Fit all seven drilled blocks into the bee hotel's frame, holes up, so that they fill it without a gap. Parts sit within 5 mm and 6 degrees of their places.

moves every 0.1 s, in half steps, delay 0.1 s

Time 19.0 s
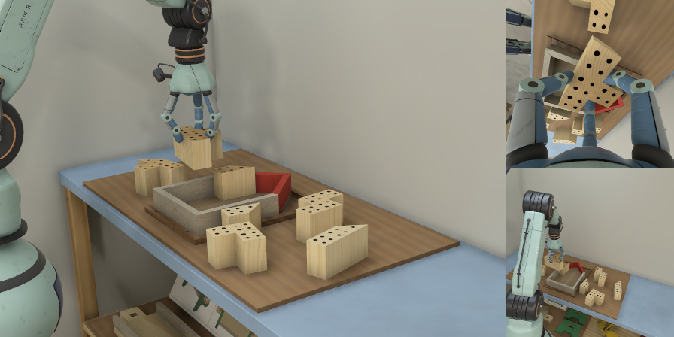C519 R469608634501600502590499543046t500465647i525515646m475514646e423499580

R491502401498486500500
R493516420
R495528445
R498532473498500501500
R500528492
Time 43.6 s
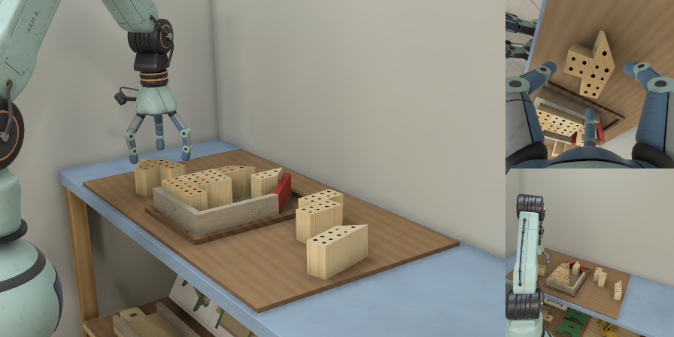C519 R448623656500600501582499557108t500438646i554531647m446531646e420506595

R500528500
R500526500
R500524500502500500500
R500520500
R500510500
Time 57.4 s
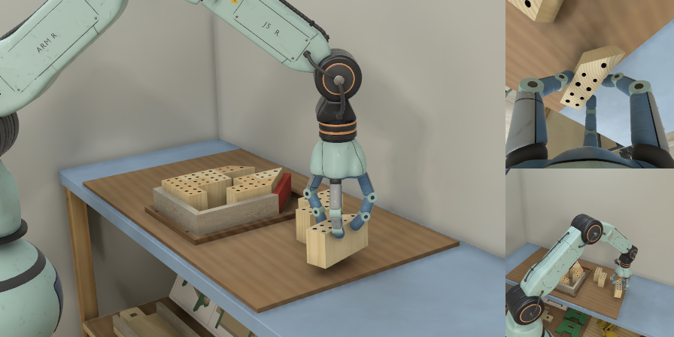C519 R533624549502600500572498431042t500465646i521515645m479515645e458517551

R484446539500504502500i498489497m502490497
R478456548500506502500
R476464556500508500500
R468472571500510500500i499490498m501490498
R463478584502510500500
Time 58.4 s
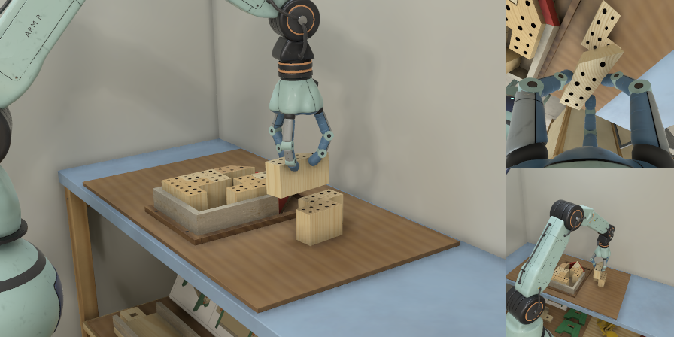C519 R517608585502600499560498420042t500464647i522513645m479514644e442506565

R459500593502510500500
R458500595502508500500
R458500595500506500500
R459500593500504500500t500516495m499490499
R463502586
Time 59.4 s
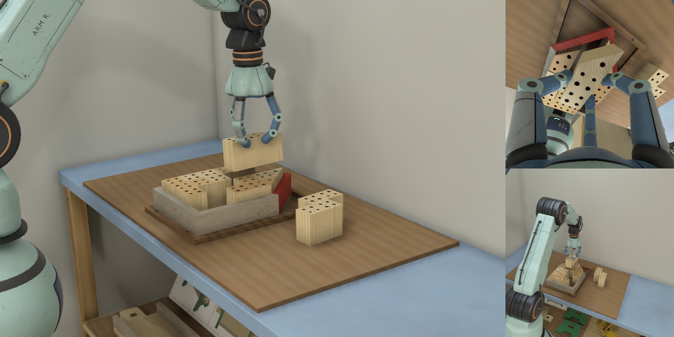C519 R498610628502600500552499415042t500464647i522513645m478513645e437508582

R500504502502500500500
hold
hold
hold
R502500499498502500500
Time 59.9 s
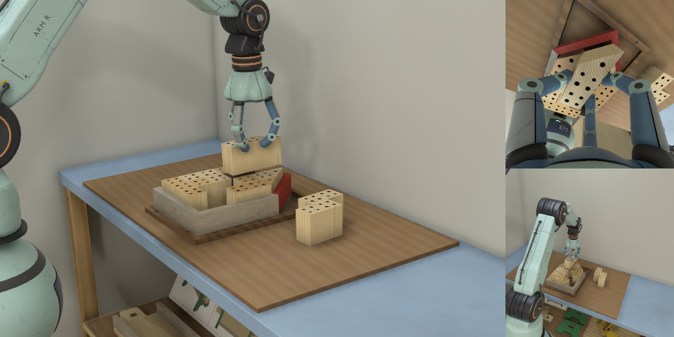C519 R497612629501600500552500415042t500464647i522513645m478513645e437508582

R505500497494502499500
R502498500492500498500
R499498504491500496500
R497500505491500494500
R496500507491500494500
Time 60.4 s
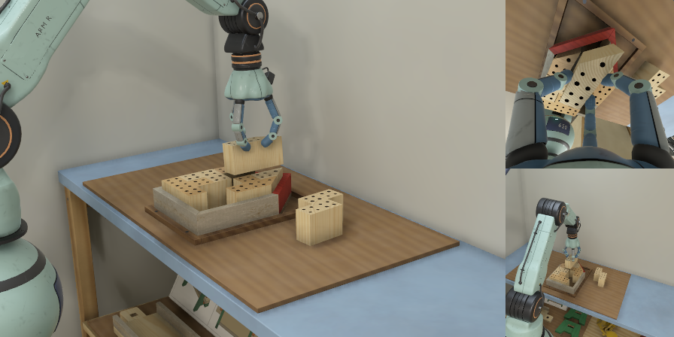C519 R498612629504600494551493414042t500464647i522513645m478513645e437509584

R497500503
R498502500
R500506500
R500508500
hold
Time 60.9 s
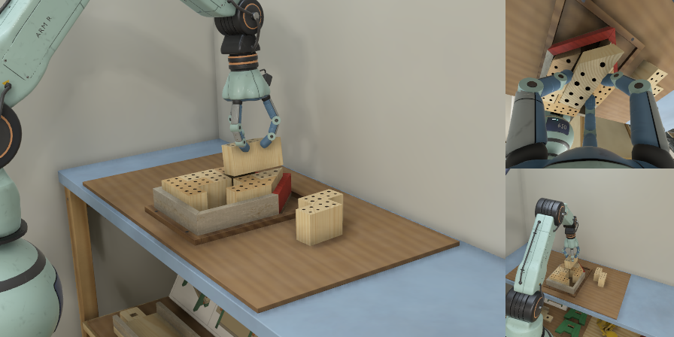C519 R497613630506599491551490415042t500464647i522513645m478513645e437510586

R498502501
R497500503
R497500505
hold
hold
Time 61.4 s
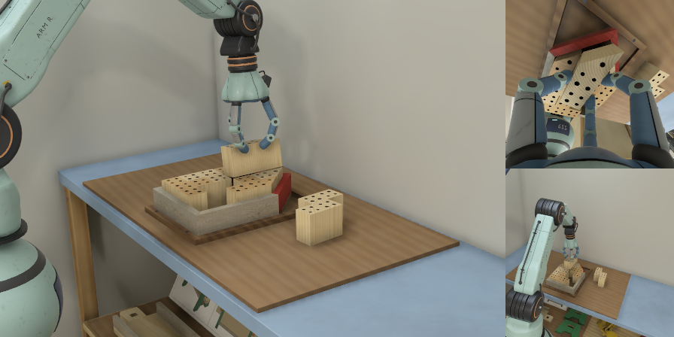C519 R497613631506599491551489415042t500464647i522513645m478513645e437510586

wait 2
R500500498501500502500
R503500497505500503500
R503502495507500504500
R503502495507500504500
R503502495507500504500
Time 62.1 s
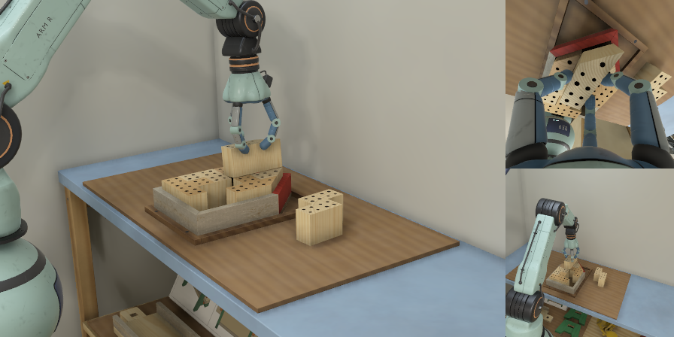C519 R497614630504600494551493415042t500464647i522513645m478513645e437510585

R503502497507500504500
R501502496507500504500
R501502494507500504500
R501504496
R500508500501500502500
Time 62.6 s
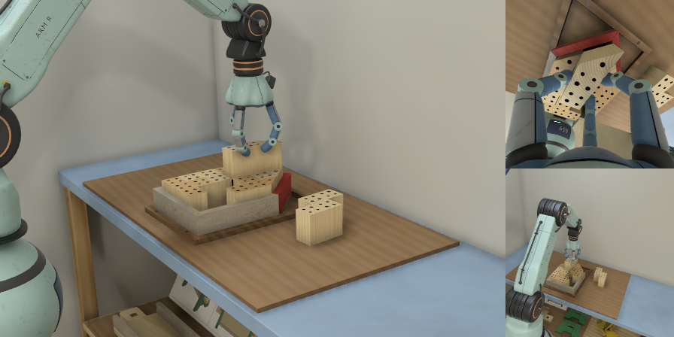C519 R498614629501600501552501414042t500464647i522513645m478513645e438509583

R500512500
R500512500
R500510500
R500510500
R500510500
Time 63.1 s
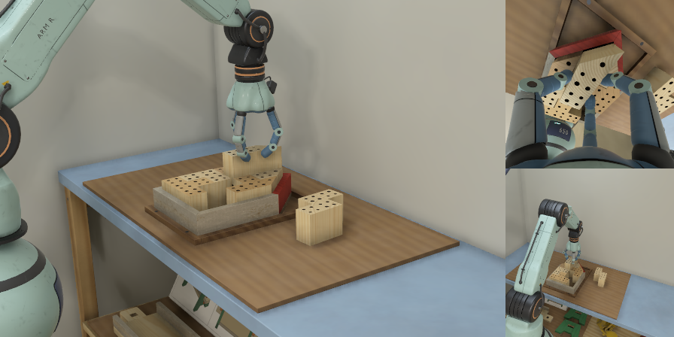C519 R498617629499600502552502414042t500464647i522513645m478513645e440510583

R500510500
R500510500
R498510500
R500510500
R500510500
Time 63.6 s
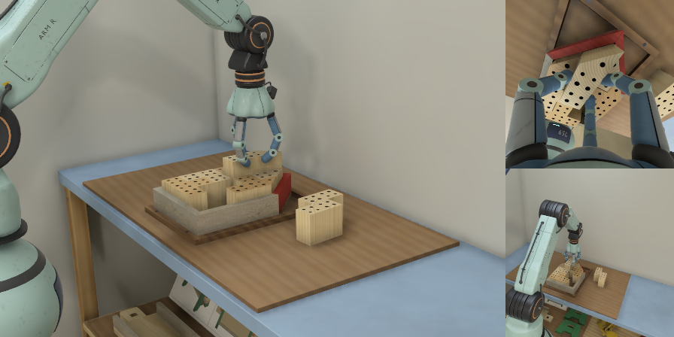C519 R498620629499600502552502414042t500464647i522513645m478513645e441511584

R500510498
R500510498
R500510500
R500510500t500513496i500493499m500493499
Rt500504499i500498500m500498500
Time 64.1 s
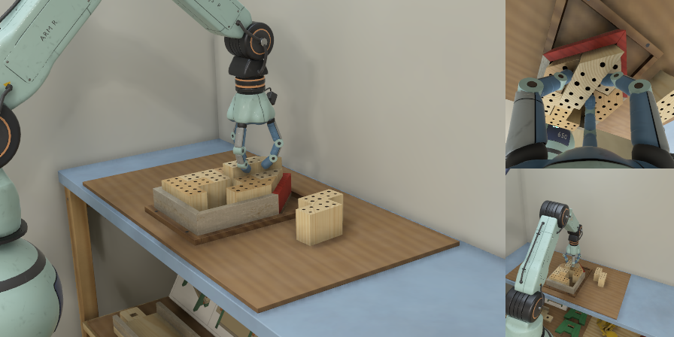C519 R498623629499600502552502414042t500464647i522513645m478513645e442513585

Rt500499500i501500500m499500500
Rt500497500i503501500m497501500
Rt500496500i505502500m495502500
Rt500492500i514507501m485507501
Rt500496500m487507501
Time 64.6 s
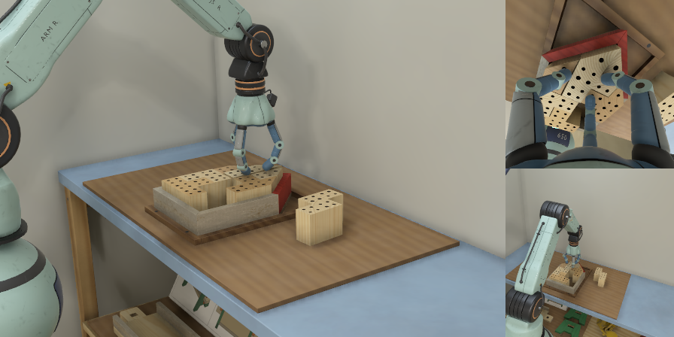C519 R498624629500600502552502414048t500460647i524515645m476515645e442513585

Rt500499500
Ri504502501
hold
hold
hold
R503482497500500498500
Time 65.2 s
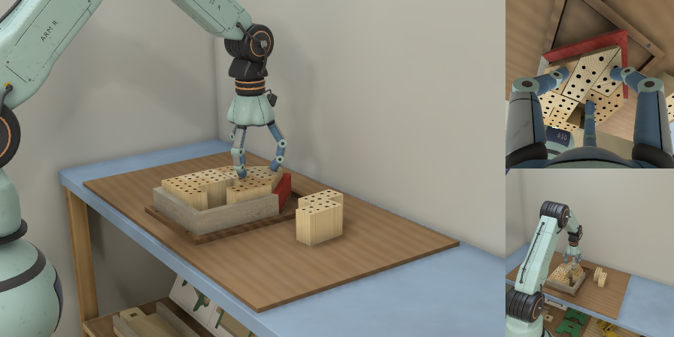C519 R498624629499600502552502414069t500457647i537521647m463521646e442513585

R507464489504498493500
R517464471511490478500
R528476451519482463500t500501500
R535486441518472453500t500505499i495497499m505497500
R538494435510466451500t500503500i498499500m502499501
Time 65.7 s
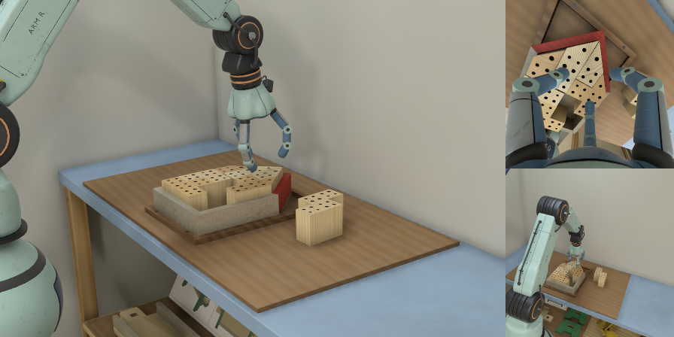C519 R503617622519597513560499420069t500457647i536521647m463521646e436505578

R545500433497458460500t500505499i494496499m506496499
R553500426483452475500t500499500i501500500m499500500
R558500423473452493500t500499500
R557502425469454511500
R553502433470462530500
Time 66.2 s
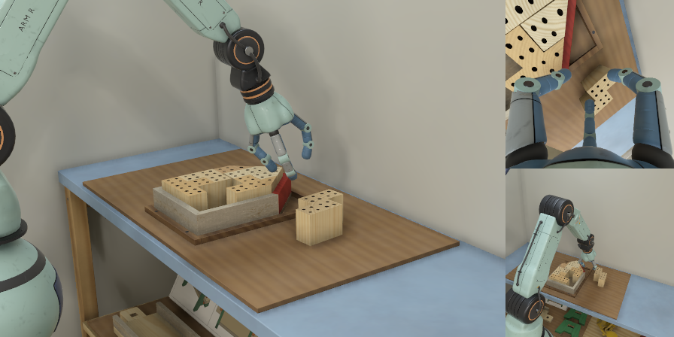C519 R517616603534593515585477452063t500460646i534519646m466520646e435502568

R550506438473472543500
R547514441480484540500
R542522446487494530500
R527528463494498517500
R512528482
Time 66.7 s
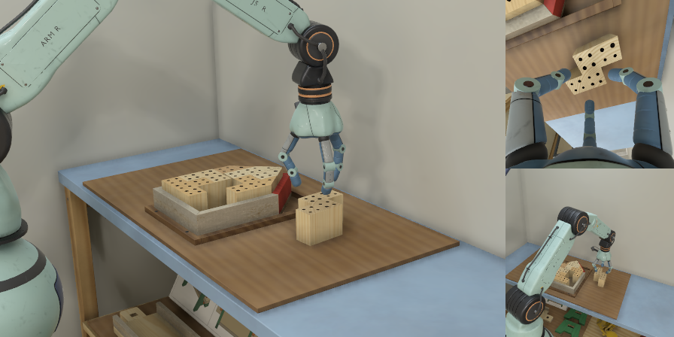C519 R529620586502600501596498472064t500460646i535520646m465520646e453515567

R503516495
R500506498
hold
hold
R500510500
R500520500
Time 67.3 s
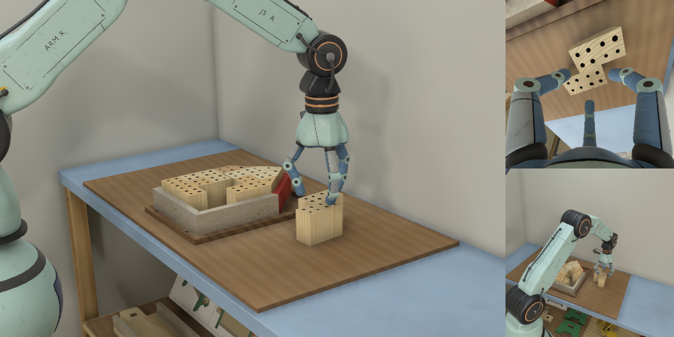C519 R530623585501600501596500472064t500460646i535520646m465520646e456519567

R500526500
R502526500
R500524500
R500518500
R500510500
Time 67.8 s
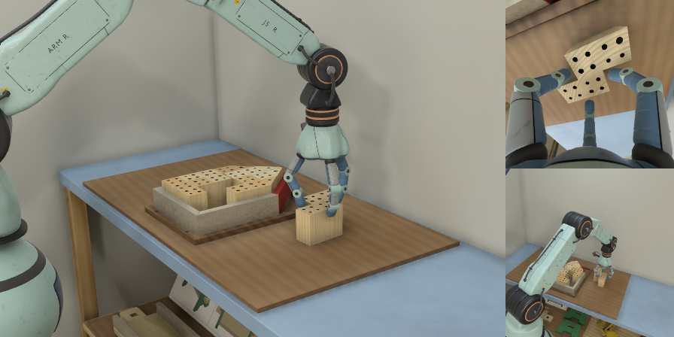C519 R530629585501600501596500472064t500460646i535520646m465520646e459521567

hold
hold
hold
R500500500499500498500t500502500i498499500m502499500
R502500500t500507499i491495499m508495499
Rt500510500i491495500m509495500
